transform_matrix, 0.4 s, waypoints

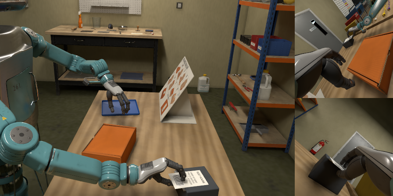R 744 -280 80, 78 8 -62, 61 7 79, 20, tips 15 30 125, 21 65 125, 4 65 125. L 507 104 142, 18 -16 -97, -74 63 -24, 65, tips 15 -7 124, 22 -86 126, 4 -86 125. Base. Camera 637 -997 657, 0 93 -38, 100 2 4
right matrix: -0.108 0.612 0.783 0.744 0.994 0.067 0.085 -0.280 0.000 0.788 -0.616 0.080; gripper: 0.020; thumb: 0.015 0.030 0.125; index: 0.021 0.065 0.125; middle: 0.004 0.065 0.125
left matrix: -0.648 -0.740 0.182 0.507 -0.762 0.628 -0.160 0.104 0.004 -0.242 -0.970 0.142; gripper: 0.065; thumb: 0.015 -0.007 0.124; index: 0.022 -0.086 0.126; middle: 0.004 -0.086 0.125
base: 0.000 0.000 0.000

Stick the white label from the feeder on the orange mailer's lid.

right matrix: -0.107 0.612 0.783 0.739 0.994 0.067 0.084 -0.281 -0.001 0.788 -0.616 0.081; gripper: 0.007; thumb: 0.015 0.037 0.125; index: 0.021 0.059 0.125; middle: 0.004 0.057 0.125
left thumb: 0.016 -0.007 0.124
